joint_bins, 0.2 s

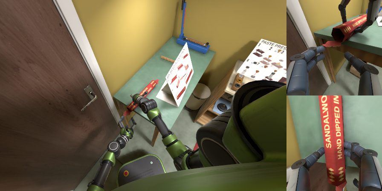R joints -9 -10 105 17 -34 145, 550 -138 856, 44 -2 -90, -78 -50 -37, 45, tips 0 -31 145, 12 31 146, -12 30 147. L joints -34 -19 88 91 -23 -9, 453 -30 820, 93 -27 -24, -32 -93 -20, 50, tips 0 34 145, 12 -33 146, -12 -33 146. Torso joints 668. Base. Head -20 57. Camera 97 -24 1660, 51 -19 -84, -34 -94 0

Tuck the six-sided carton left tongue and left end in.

128 128 128 128 128 128 60 128 128 128 128 128 128 128 128 128 127 128 128 126 129 130 102 128 128 128 128 128 128 128 128 128 128 128 128 128 128 128
